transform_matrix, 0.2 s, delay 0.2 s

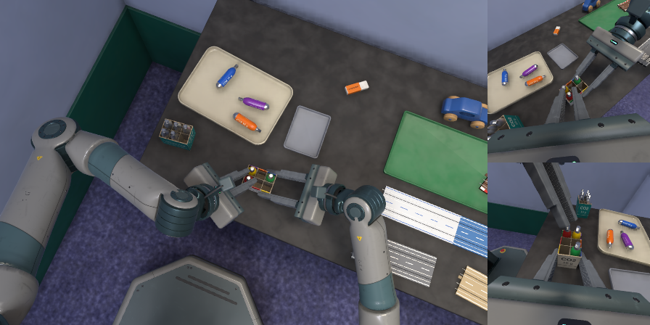R 545 -66 37, -3 79 -61, 100 3 0, 49. L 526 -17 105, 55 -31 -77, -50 -87 -1, 17. Camera 366 -73 1050, 20 8 -98, 38 -92 0
right matrix: -0.020 0.999 -0.028 0.545 0.611 0.035 0.791 -0.066 0.791 -0.002 -0.612 0.037; gripper: 0.049
left matrix: 0.669 -0.499 0.551 0.526 -0.389 -0.867 -0.312 -0.017 0.633 -0.005 -0.774 0.105; gripper: 0.017

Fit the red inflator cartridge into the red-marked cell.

right matrix: -0.019 0.999 -0.030 0.544 0.611 0.035 0.791 -0.066 0.792 -0.003 -0.611 0.037; gripper: 0.044
left matrix: 0.669 -0.499 0.551 0.526 -0.388 -0.867 -0.313 -0.016 0.634 -0.005 -0.774 0.093
